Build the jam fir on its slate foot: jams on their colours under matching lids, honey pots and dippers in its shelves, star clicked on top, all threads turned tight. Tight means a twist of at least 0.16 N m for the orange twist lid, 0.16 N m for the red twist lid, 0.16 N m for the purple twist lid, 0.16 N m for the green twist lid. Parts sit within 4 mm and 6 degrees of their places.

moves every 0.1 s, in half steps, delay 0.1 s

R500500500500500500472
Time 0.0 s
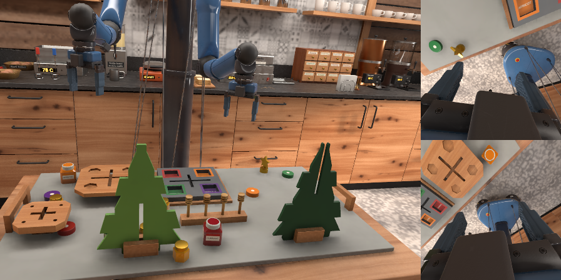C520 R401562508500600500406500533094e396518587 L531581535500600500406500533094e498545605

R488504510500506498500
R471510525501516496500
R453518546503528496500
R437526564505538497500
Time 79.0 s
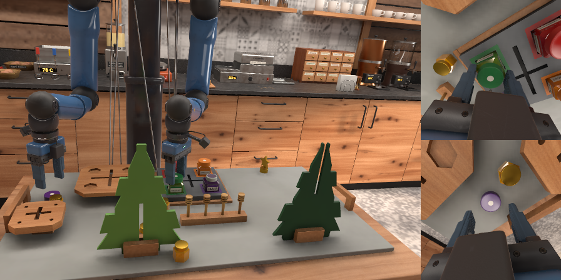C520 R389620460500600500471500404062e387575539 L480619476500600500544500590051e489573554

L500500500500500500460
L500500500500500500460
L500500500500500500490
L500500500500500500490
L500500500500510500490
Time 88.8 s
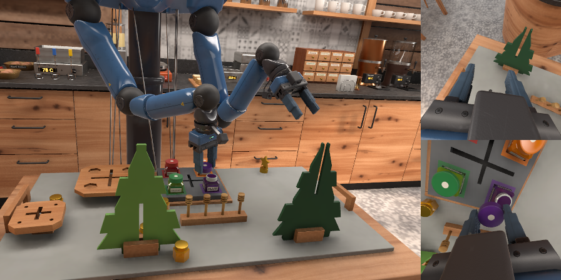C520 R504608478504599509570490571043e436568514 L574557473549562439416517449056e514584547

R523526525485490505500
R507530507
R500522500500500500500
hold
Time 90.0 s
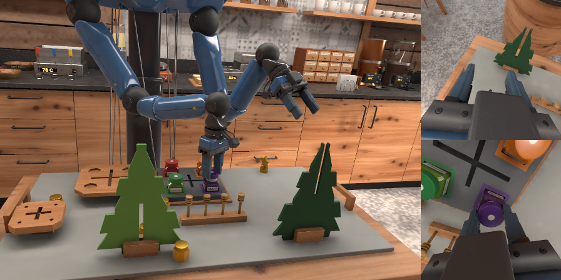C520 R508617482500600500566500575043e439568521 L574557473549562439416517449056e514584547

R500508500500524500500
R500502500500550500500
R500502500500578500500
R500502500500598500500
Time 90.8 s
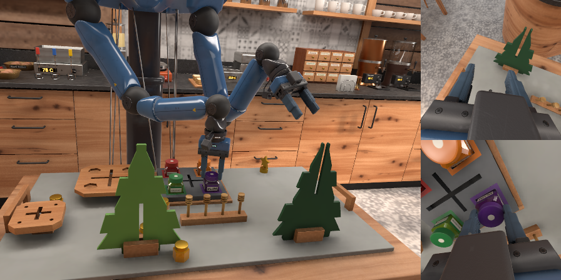C520 R508618482500600500595500468043e439568520 L574557473549562439416517449056e514584547

R500502500500608500500
R500502500500610500500
R500502500500608500500
R500502500500608500500
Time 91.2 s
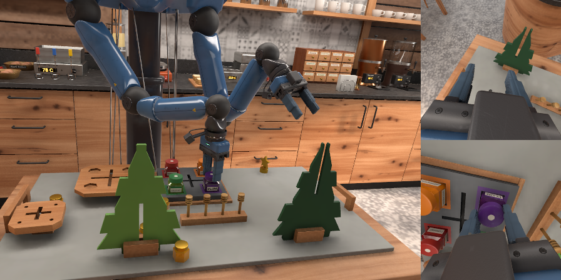C520 R508618482500600500541500409043e439568520 L574557473549562439416517449056e514584547

R500502500500608500500
R500502500500608500500
R500502500500608500500
R500502500500608500500
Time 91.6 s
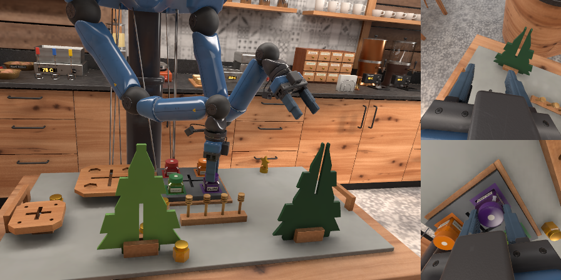C520 R508618482500600500462500408043e439568521 L574557473549562439416517449056e514584547

R500502500500610500500
R500502500500608500500
R500502500500608500500
R500502500500610500500
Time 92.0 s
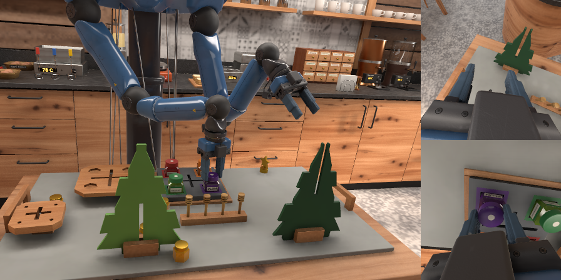C520 R508618482500600500410500456043e439568521 L574557473549562439416517449056e514584547

R500502500500610500500
R500502500500608500500
R500502500500608500500
R500502500500608500500
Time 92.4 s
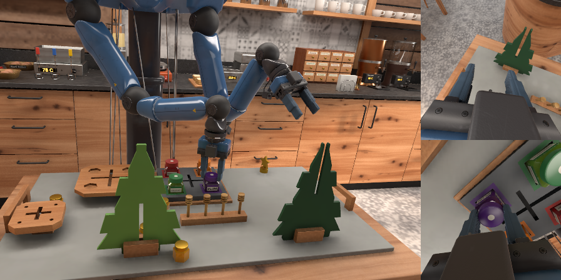C520 R509618482500600500407500536043e439568521 L574557473549562439416517449056e514584547

R500502500500608500500
R500502500500608500500
R500502500500608500500
R500502500500606500500
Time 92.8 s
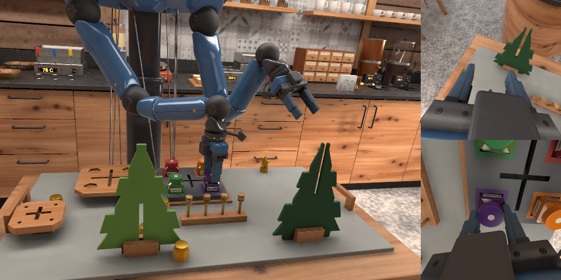C520 R509618482500600500472500596043e439568521 L574557473549562439416517449056e514584547

R500502500500590500500
R500502500500566500500
R500502500500536500500
hold
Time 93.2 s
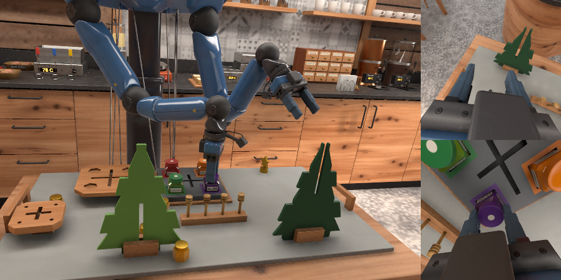C520 R509618482500600500523500597043e439568521 L574557473549562439416517449056e514584547

hold
R500500500500500500510
R500500500500500500508
hold
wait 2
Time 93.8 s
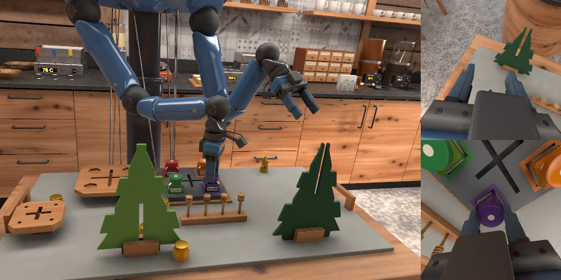C520 R509618482500600500523500597049e439568521 L574557473549562439416517449056e514584547

hold
R500500500500496500500
R500500500500480500500
R500500500500462500500
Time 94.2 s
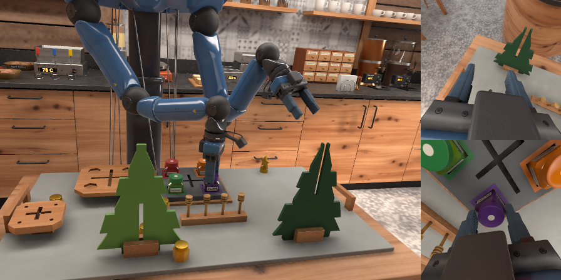C520 R509619482500600500520500598051e439568521 L574557473549562439416517449056e514584547

R499498501500442500500
R499498501500426500500
R500500500500420500500
R500500500500422500500
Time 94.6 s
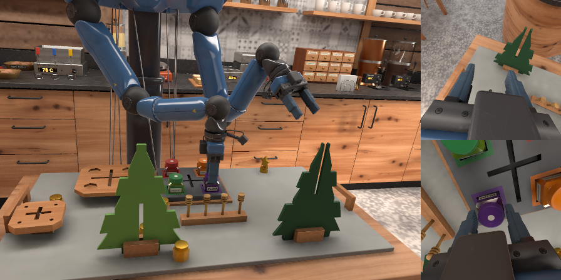C520 R508618482500600500481500598051e439568521 L574557473549562439416517449056e514584547

R500500500500436500500
R500500500500452500500
R500500500500474500500
hold
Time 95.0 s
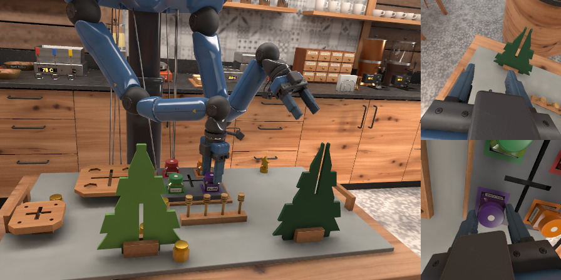C520 R508619482500600500437500578051e439568521 L574557473549562439416517449056e514584547

hold
R500498500500500500460
R500498500500500500460
R499500501500500500460
R499500501
R500500500500500500460
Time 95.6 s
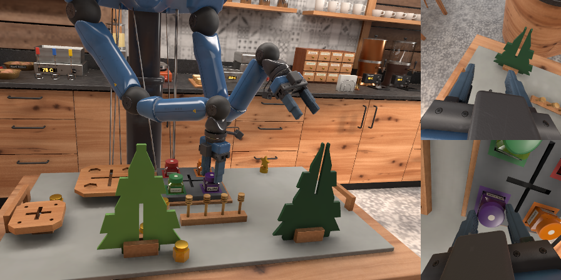C520 R508618482500600500434500575044e439568521 L574557473549562439416517449056e514584547

R500500500500500500490
R500500500500502500490
R500500500500518500490
R500500500500536500500
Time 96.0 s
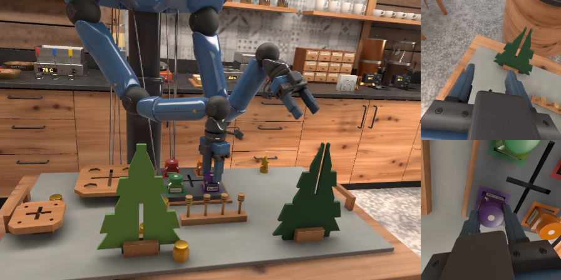C520 R508619482500600500438500579043e439568521 L574557473549562439416517449056e514584547

R500500500500556500500
R500500500500570500500
R500500500500576500500
R500500500500576500500
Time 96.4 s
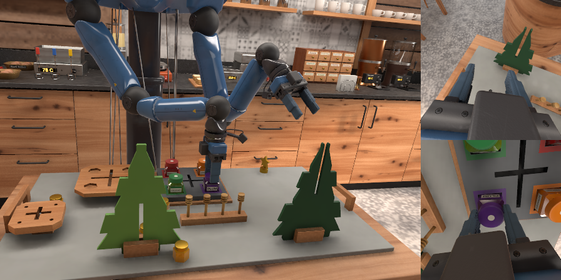C520 R508619482500600500482500598043e439568521 L574557473549562439416517449056e514584547

R500500500500564500500
R500500500500548500490
R500498500500528500490
R500498500500512500490
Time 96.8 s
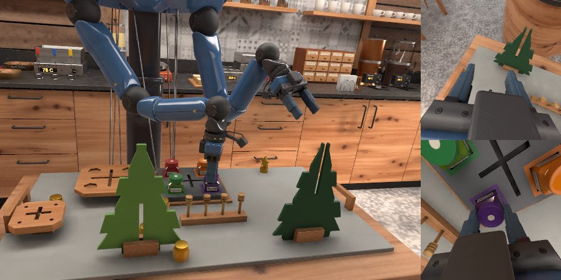C520 R509619482500600500517500599044e439568521 L574557473549562439416517449056e514584547

hold
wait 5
R500498500500500500513 L500500500500500500484
hold
hold
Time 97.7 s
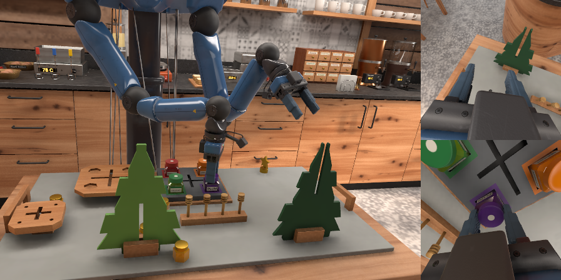C520 R509619482499600500517500598044e439568520 L574557473549562439416517449054e514584547

hold
hold
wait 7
R499488501 L495502490502492504500
R499468501 L489508471502480513500
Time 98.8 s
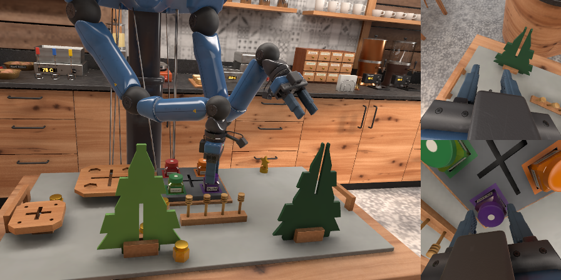C520 R509618482500600500518500598056e439568520 L574557473549562439416517449040e514584547

R494460495503502497500 L479516447501464523500
R484470482510502495500 L469524425502446530500
R468486470520502494500 L464528413502434530500
R456496462528502488500 L459526412504428525500
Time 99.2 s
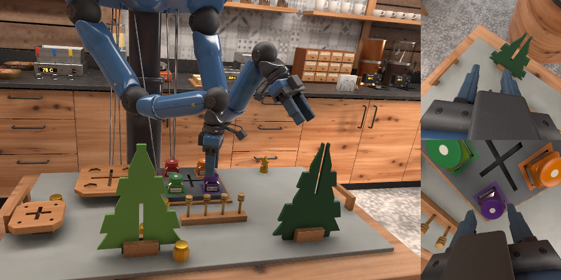C520 R507612481501600503519497598056e438568519 L570560463553571454430506429040e513579535

R448500459529502484500 L457524418503430517500
R444500458529502481500 L457520426502436510500
R444496458529504478500 L461518436502442504500
R444494461526504475500 L466518443500448500500
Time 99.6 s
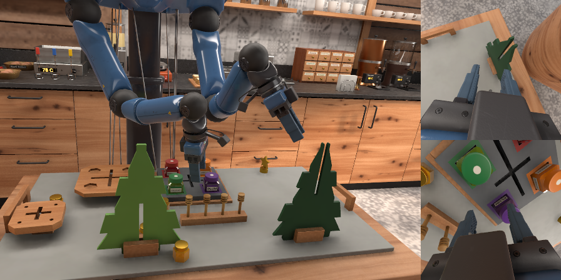C520 R495611471515595527518471594056e427570508 L560566442560579489480501402040e507563511

R444490461523502472500 L467518447500454497500
R441486458523502470500 L469518451498460496500
R431480454520502464500 L479522461498468496500
R422472449519502457500 L495532476498476496500
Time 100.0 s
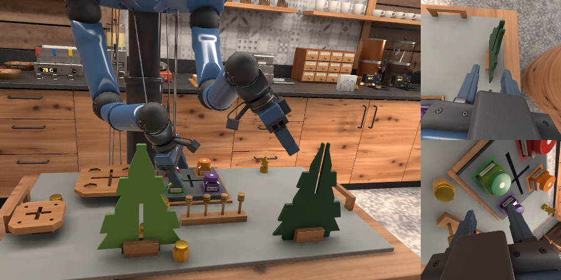C520 R482609461536583543511451586056e415572502 L553570431562578510514501401040e504549499

R416464446513502452500 L510534493498486496500
R412460445504502449500 L518532501
R413460443489496451500 L519524504
R422462440472486454500 L510510504
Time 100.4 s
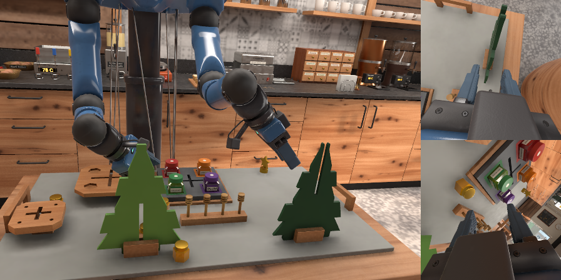C520 R463601449563561547492445583056e401573497 L555578429563576515523500403040e505547498

R449472441455470466500
R487490449442454483500 L500500500
R514496459433444492500
R522494465430436492500
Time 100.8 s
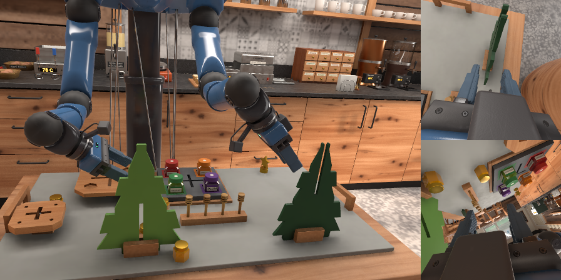C520 R455596437565563543459482589056e401566489 L556578429563576515523500403040e505547498

R509488467433434481500
R486480468437436465500
R467474468441438452500
R459470467440440447500
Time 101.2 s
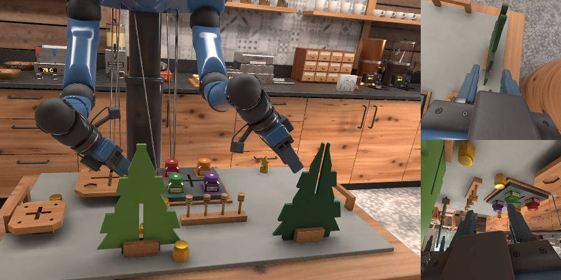C520 R455593430559571538424533556056e401562484 L556578429563577515523500403040e505547498

R465470467439442448500
R475472465436444454500
R485474464434444457500
R489478465432444461500
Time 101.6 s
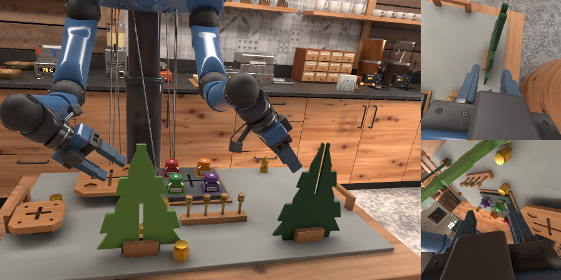C520 R447587422569564534433574497056e396558480 L556578429563576515523500403040e505547498

R489478465430446464500
R486480465427448464500
R485480464427450464500
R485478461425452463500
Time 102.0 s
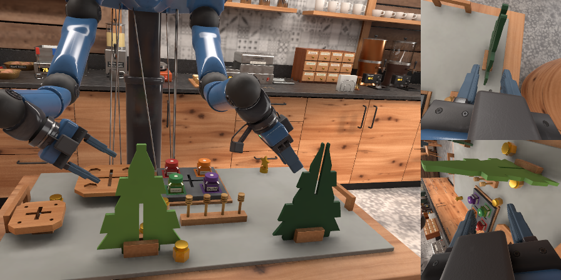C520 R445582414574561530469570435056e393552475 L556578429563576515523500403040e505547498

R486480462424454464500
R490482461423456468500
R500490467428462474500
R512500476443470479500
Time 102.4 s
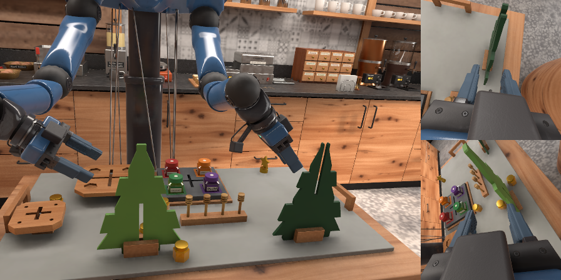C520 R443579406579556524506531405056e391548472 L556578429563576515523500403040e505547498

R522510488461482486500
R531516499481492493500
R527516506
R513506504
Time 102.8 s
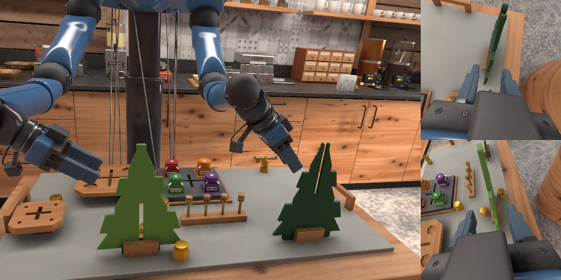C520 R447581403582554520523500403056e393546471 L556578429563576515523500403040e505547498

R501502501
hold
hold
R516510504500500500484 L516516504
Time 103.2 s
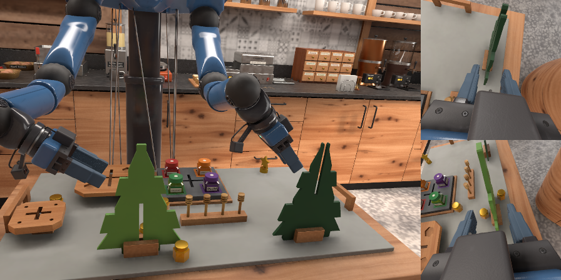C520 R449582404582554520523500403056e393547472 L556578429563576515523500403040e505547498

R534520507 L530536506
R543526510 L536544509
R543526510 L534540507
R537524510 L527532506
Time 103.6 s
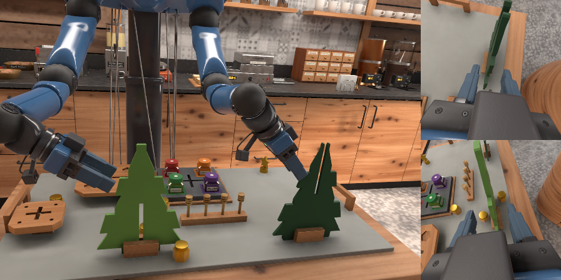C520 R456586405582554520523500403051e397547473 L562586430563576515523500403040e508549500

R533522509 L519520504
R524516506 L509510503
R517510505
R510504504
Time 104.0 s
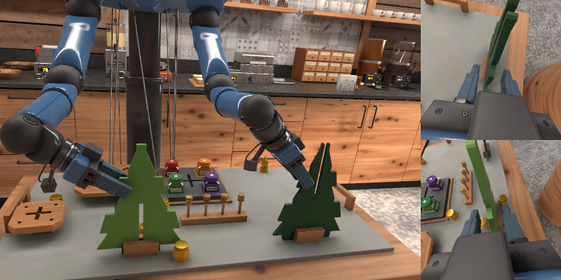C520 R462590407582554520523500403040e400547473 L565590431563576515523500403040e510549500

R504502501
R500500500
hold
hold
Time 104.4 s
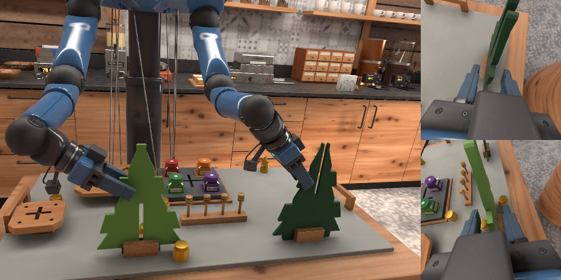C520 R463591407582554520523500403040e401548473 L565590431563576515523500403040e510549500

hold
R500498500500500500460 L501498501500500500460
hold
hold
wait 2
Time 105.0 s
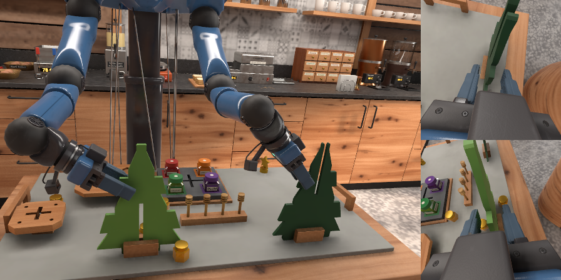C520 R463591407582554520523500403035e401547473 L566590431563576515523500403032e510549500

hold
hold
hold
R499488501 L499490501
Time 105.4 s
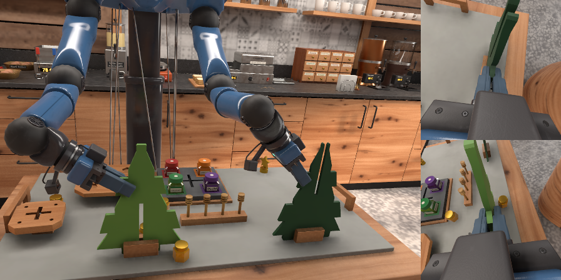C520 R463591407582554520523500403012e401547473 L566590431563576515523500403008e510549500

R499464501 L497472500
R499442501 L499454501
R499430501500500500500 L499442501
R499430504499504504500 L501436501
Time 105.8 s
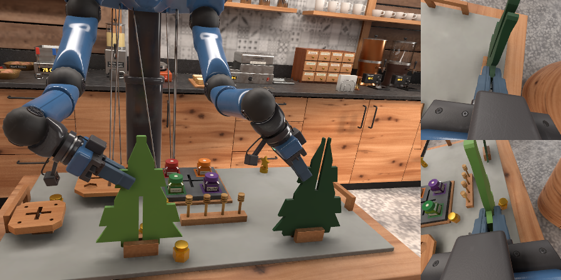C520 R463582407582554520523500403012e400549474 L565583431562577515523500403008e510548499

R499434510499512510500 L500434500
R498442517499520516500 L500442503
R496450524498526517500 L499454501
R495454528496532519500 L500470500
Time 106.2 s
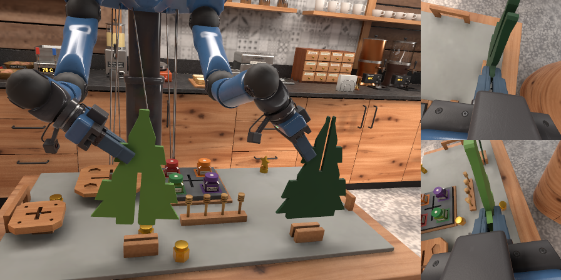C520 R462569409578562510512501401012e401556480 L565570431562577515523500403008e510545498

R491452533496538519500
R488448536495544517500 L500496503
R487446540493552516500
R486442544493562510500
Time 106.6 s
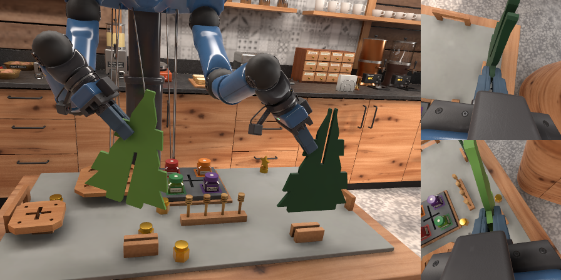C520 R460559416567573484480497402012e404565488 L565568431563577515523500403008e510544497

R483438550492570503500
R480434556490574496500
R479434557488576489500
R479438557485576483500
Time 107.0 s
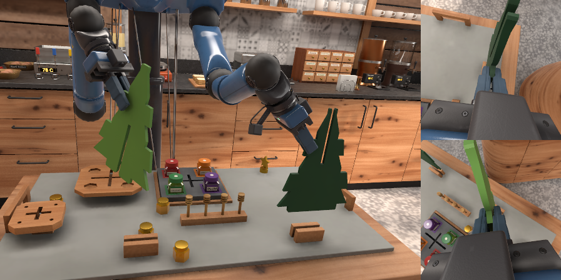C520 R457547426550572452438491422012e409570496 L565568431563577515523500403008e510544497

R482444557482574478500
R487454551482562478500
R493466540484544482500
R495480526488526489500
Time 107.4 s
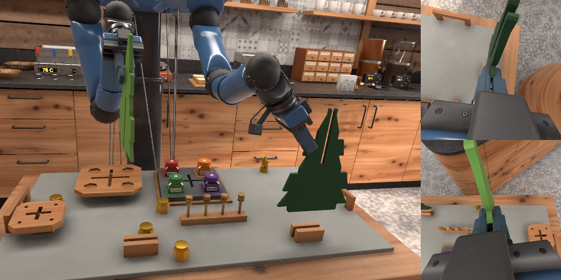C520 R452534439524557422405498469012e420575510 L566568431563577515523500403008e510544497

R496492510496510496500
hold
hold
hold
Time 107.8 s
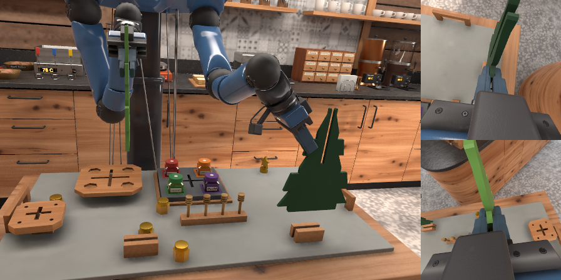C520 R452533441520554418403500477012e420575511 L565568431563577515523500403008e510544497

R501494501 L500494500
R501482501e500484500 L499482501e500484500
R501466501e499468501 L499466501e500468500
R499454501e501456499 L499452501e500456500
